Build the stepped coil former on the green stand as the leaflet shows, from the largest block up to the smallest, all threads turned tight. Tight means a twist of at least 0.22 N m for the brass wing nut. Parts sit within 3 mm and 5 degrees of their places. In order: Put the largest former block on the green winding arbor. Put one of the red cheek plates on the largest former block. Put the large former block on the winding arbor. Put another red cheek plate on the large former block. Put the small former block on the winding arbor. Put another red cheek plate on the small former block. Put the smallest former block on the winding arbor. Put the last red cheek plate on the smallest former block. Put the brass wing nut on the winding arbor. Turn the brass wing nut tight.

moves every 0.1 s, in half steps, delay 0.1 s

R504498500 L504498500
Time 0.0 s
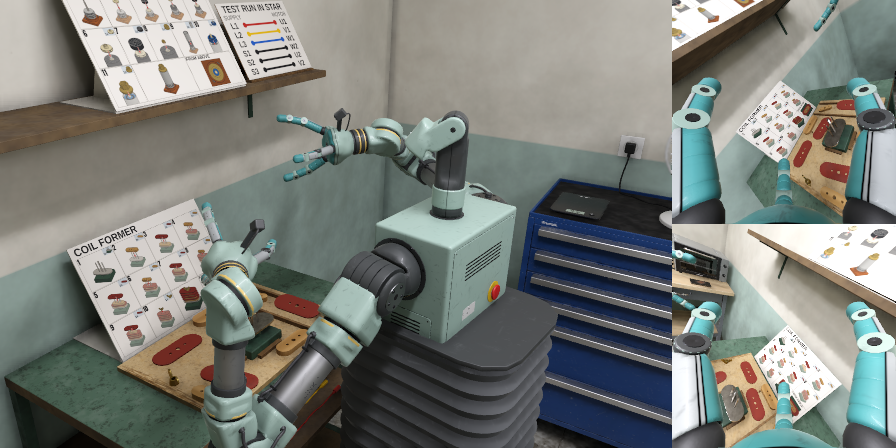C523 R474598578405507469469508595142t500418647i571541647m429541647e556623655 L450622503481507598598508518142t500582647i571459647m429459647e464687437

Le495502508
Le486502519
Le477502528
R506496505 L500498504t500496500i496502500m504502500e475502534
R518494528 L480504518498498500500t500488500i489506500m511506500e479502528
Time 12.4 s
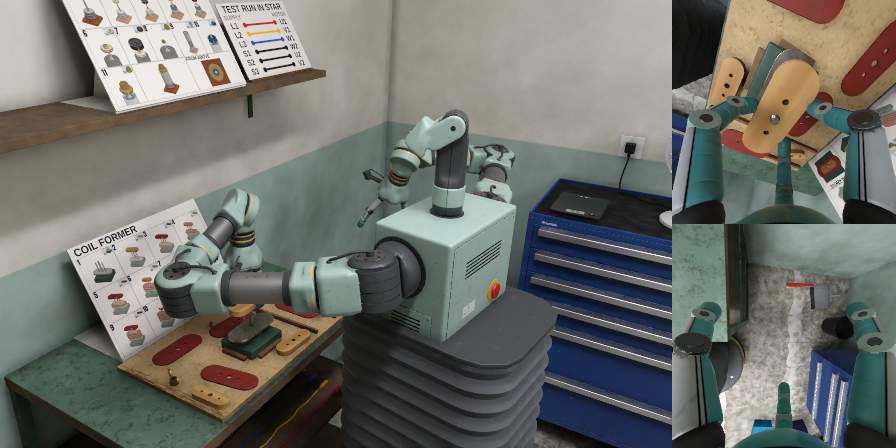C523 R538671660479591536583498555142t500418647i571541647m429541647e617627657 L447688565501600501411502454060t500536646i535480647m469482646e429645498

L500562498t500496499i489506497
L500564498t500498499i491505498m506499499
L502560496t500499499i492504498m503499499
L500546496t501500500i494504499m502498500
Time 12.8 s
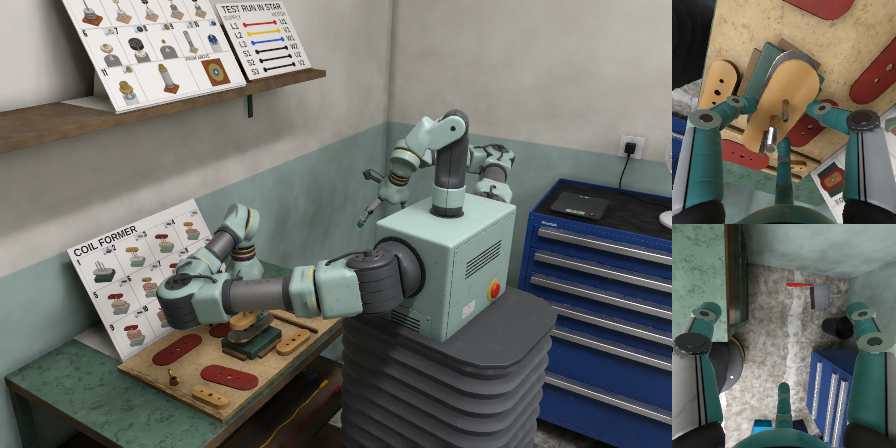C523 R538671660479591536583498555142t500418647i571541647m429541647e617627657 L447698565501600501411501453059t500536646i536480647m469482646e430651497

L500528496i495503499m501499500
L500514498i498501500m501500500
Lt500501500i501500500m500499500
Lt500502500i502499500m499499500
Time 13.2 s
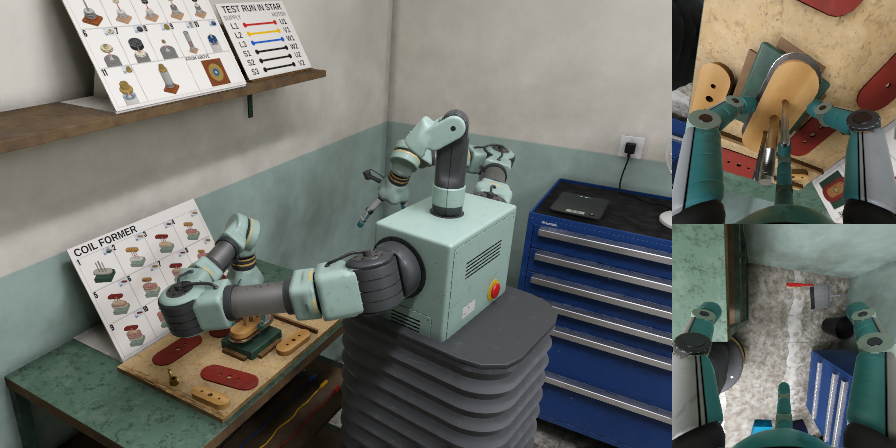C523 R538671660479591536583498555142t500418647i571541647m429541647e617627657 L447702565501600501412502453061t500536646i537479647m468482646e430653496

Lt500504500i503499500m497498500
Lt500504500i503498500m496497500
Lt500508500i505497500m492495500
Lt500507500i503498500
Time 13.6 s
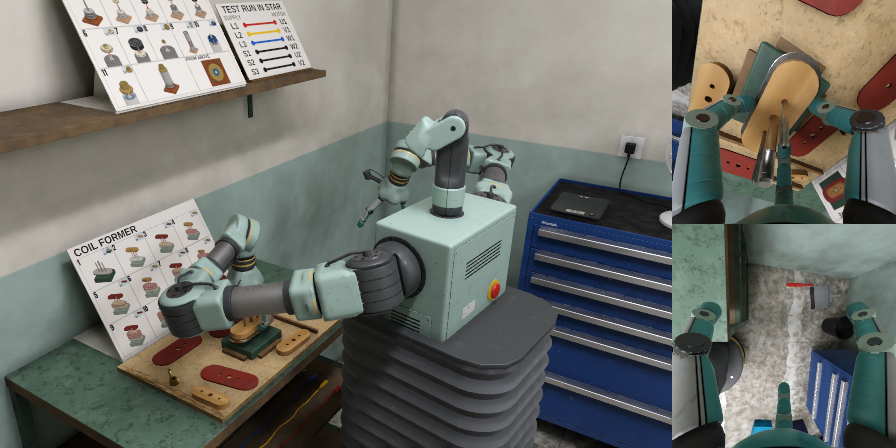C523 R538671660479591536583498555142t500418647i571541647m429541647e617627657 L447702565501600501412501453071t500542646i540477647m464479646e430654496

Li501499499
hold
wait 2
L500468496
L504440500502498502500
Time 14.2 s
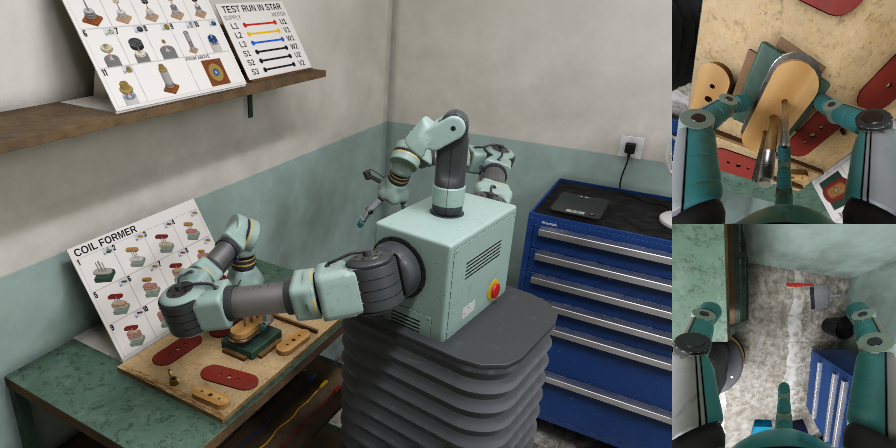C523 R538671660479591536583498555142t500418647i571541647m429541647e617627657 L447702565501600501411501453078t500546646i541476646m459477646e430654496

L522416524515490511500
L544414550530480519500
L569432582544470522500e507492559
L583458602551460517500m501500500e513498575
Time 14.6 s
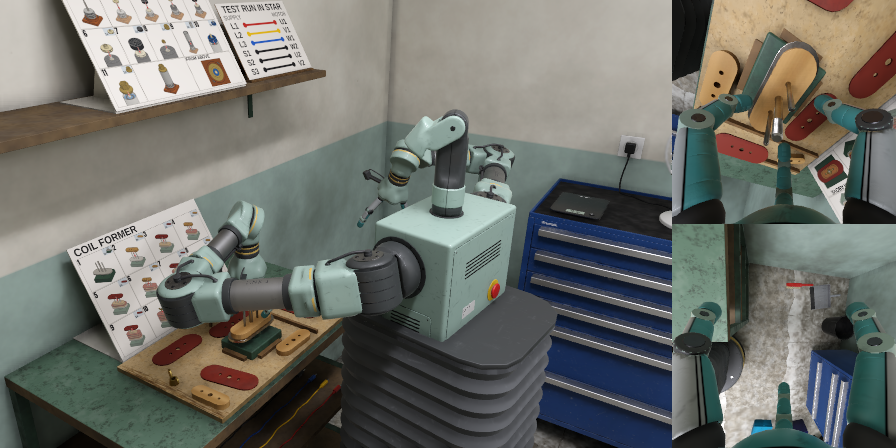C523 R537671660479591536583498555142t500418647i571541647m429541647e617627657 L450691569495599509414500448078t500547646i541476646m459477646e430649501

L592486617544456502500t500496500i495503500m505503500e522502594
L593506623531454487500t500499500i498501500m501500500e533520607
L589528622515456469500t500496500i496503500m504502500e546542615
L584546618500460458500t500501500i501500500m499499500e558564614
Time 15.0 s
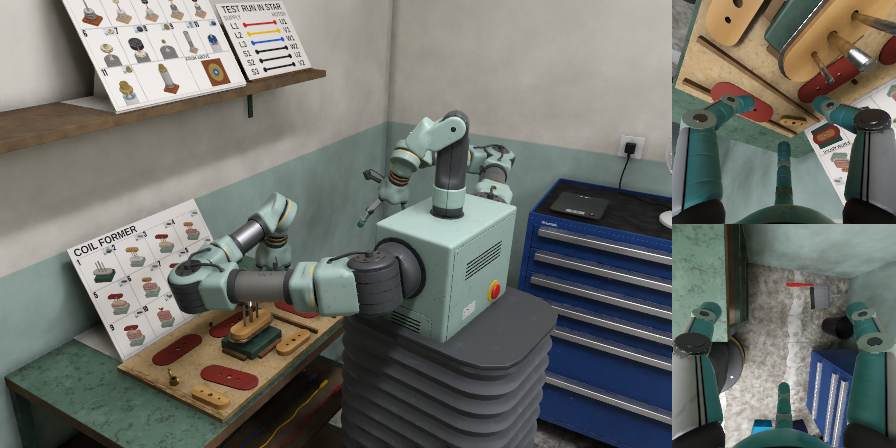C523 R538671660479591536583498555142t500418647i571541647m429541647e617627657 L464688588489595528428512431073t500545646i539477646m462478646e434650517

L572566599488468455500
L555576579484476458500
L538574550487486471500
L522564526492492481500
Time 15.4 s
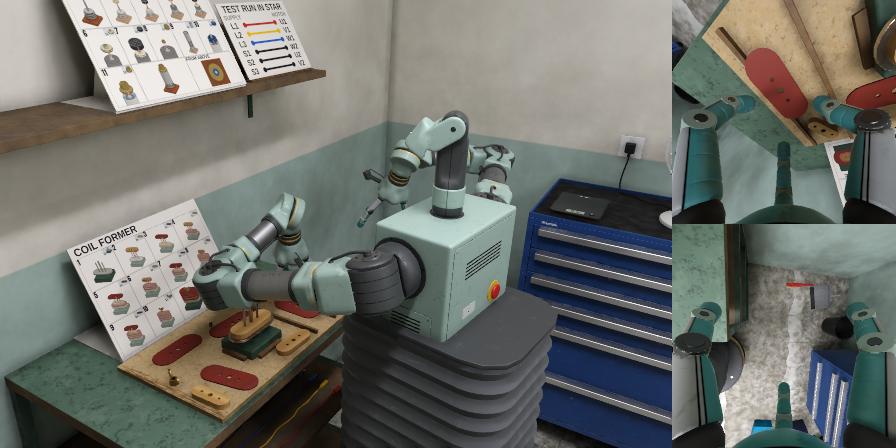C523 R538671660479591536583498555142t500418647i571541647m429541647e617627657 L474697603504597523444521420074t500545646i539478646m461477646e441658528

L509542509
hold
hold
hold
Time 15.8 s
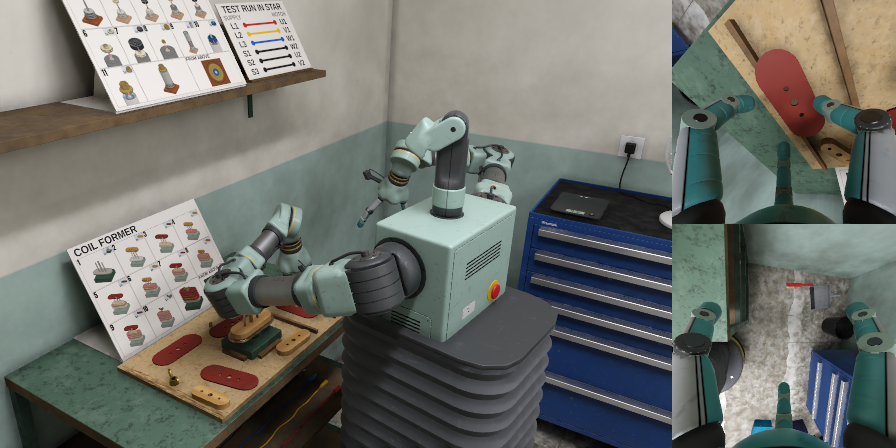C523 R538671660479591536583498555142t500418647i571541647m429541647e617627657 L477705606511597520449523417075t500545646i539478646m461477646e445665531

hold
hold
L502510502496500502500
L503522506494500503500
L505532509494500503500
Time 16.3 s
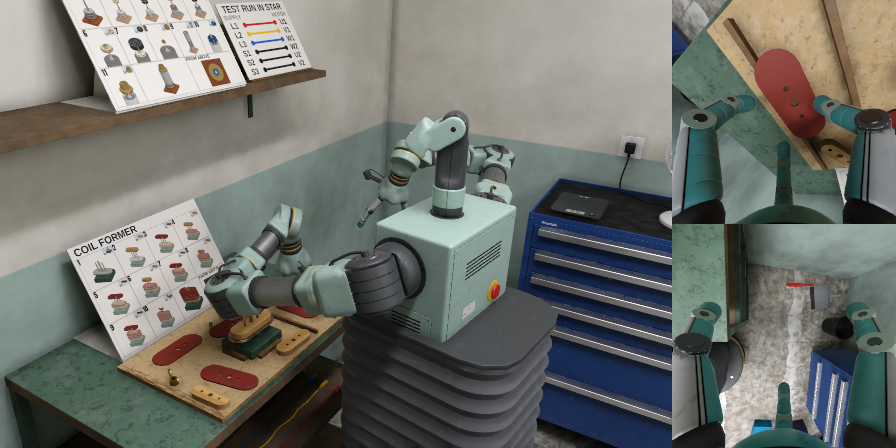C523 R538671660479591536583498555142t500418647i571541647m429541647e617627657 L477706607511598519449522417075t500545646i539478646m461477646e445665532

L505532507
L506528505498500502500
L502520500
L500512500
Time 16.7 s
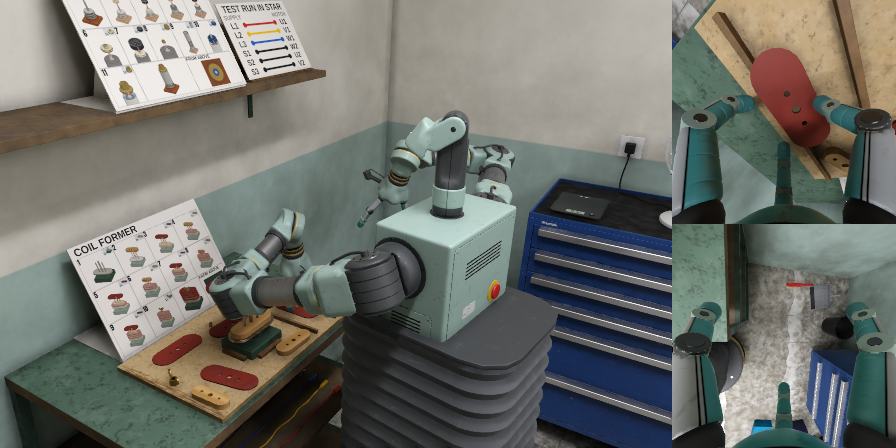C523 R538671660479591536583498555142t500418647i571541647m429541647e617627657 L478711608510598517448519417075t500545646i539478646m461477646e447666533

hold
hold
Lt500496500i497502500m503502500
Li496502500m504503500
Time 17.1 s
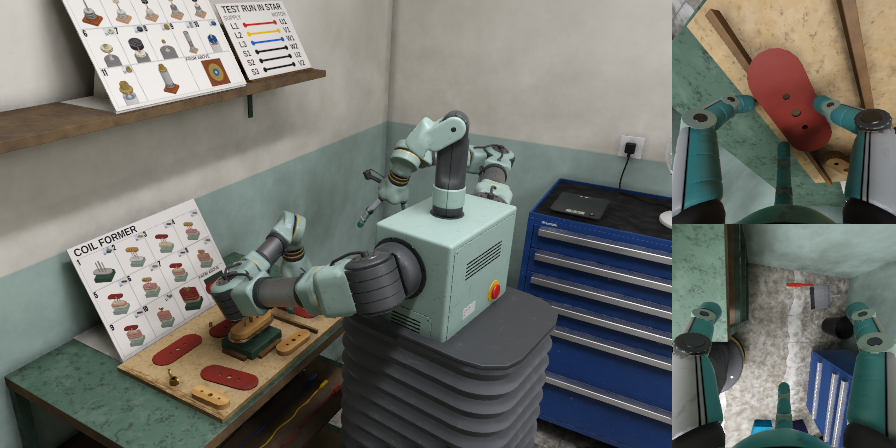C523 R538671660479591536583498555142t500418647i571541647m429541647e617627657 L477713608509598516448519416073t500544646i539478646m461478646e448667534

Lt500496500
Lt500496500i496502500m504503500
hold
Lt500496500m503502500
Lt500498500i497502500m504502499
Lt500494499i493505499m508505498
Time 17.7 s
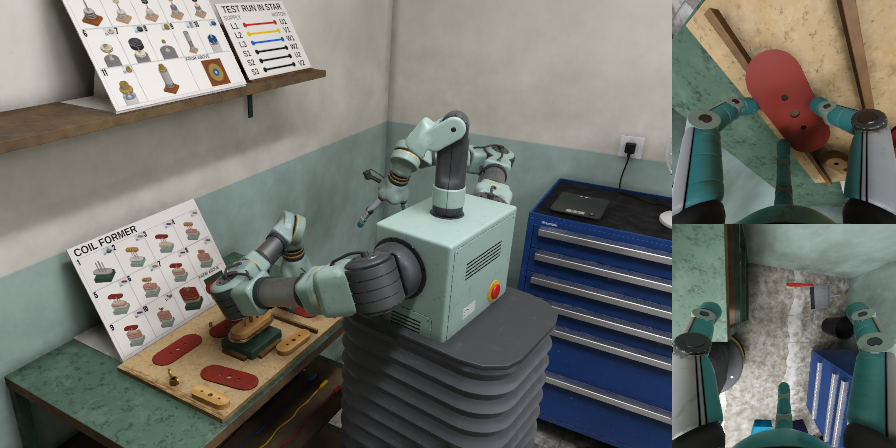C523 R538671660479591536583498555142t500418647i571541647m429541647e617627657 L477713608509598516448518416066t500541646i535479646m465479647e448667534

hold
hold
hold
L501474494i496504499
L499446492502502500500
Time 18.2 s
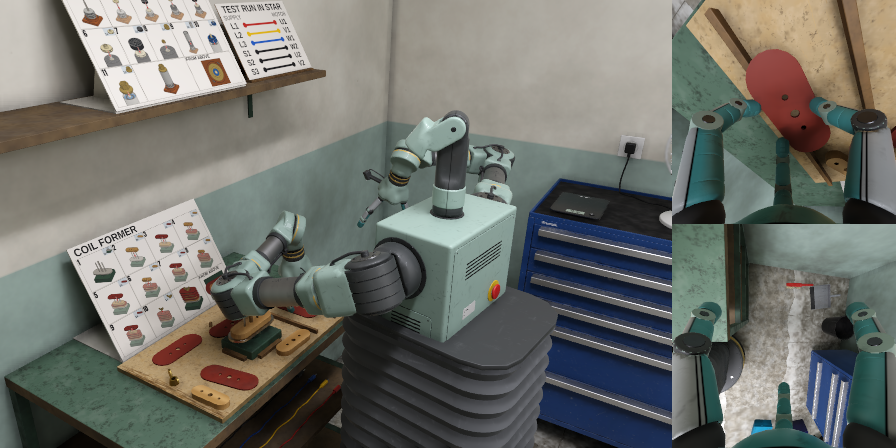C523 R538671660479591536583498555142t500418647i571541647m429541647e617627657 L477713608509598516448518417060t500541646i531480646m470480646e448667534

L493408483502510502500
L487384471502520504500
L478374452501538510500
L469378437501554514500
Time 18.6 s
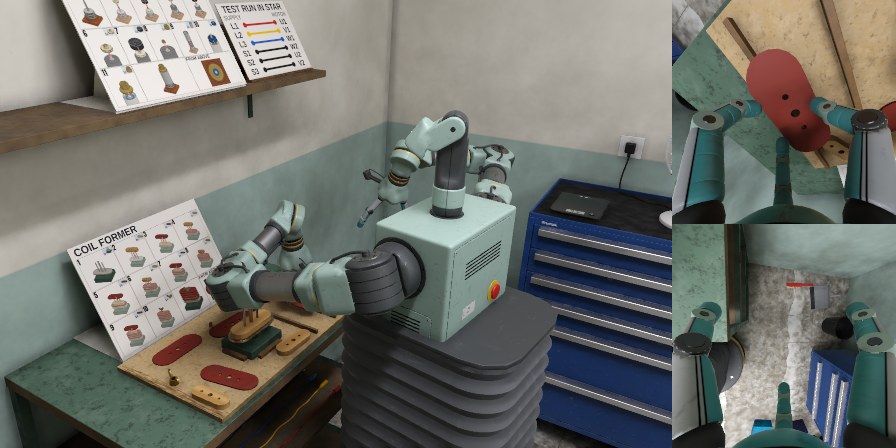C523 R538671660479591536583498555142t500418647i571541647m429541647e617627657 L477702607509598516445519419059t500541646i530481646m470481646e445660534

L463390422498572518500
L458406412498584520500
L454424406496592522500
L453440401496594522500
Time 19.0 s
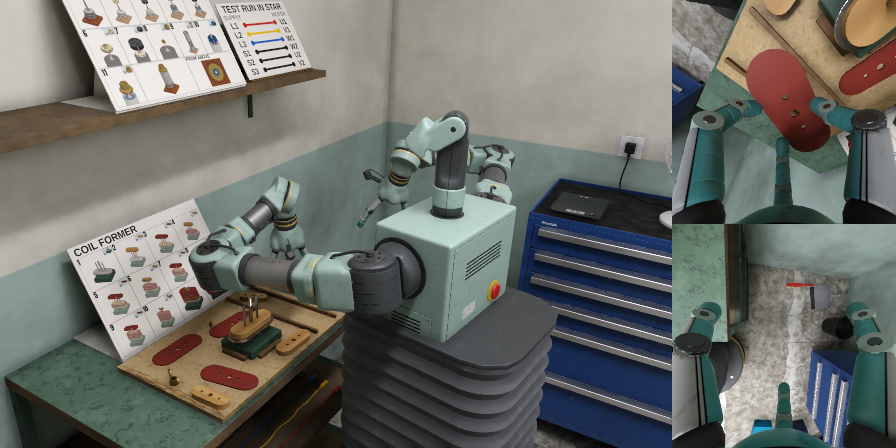C523 R538671660479591536583498555142t500418647i571541647m429541647e617627657 L471685596505599514420513442059t500541646i530481646m470481646e437644527

L453456401494596522500
L453466401494596522500
L453478401492598521500
L453490401492596519500
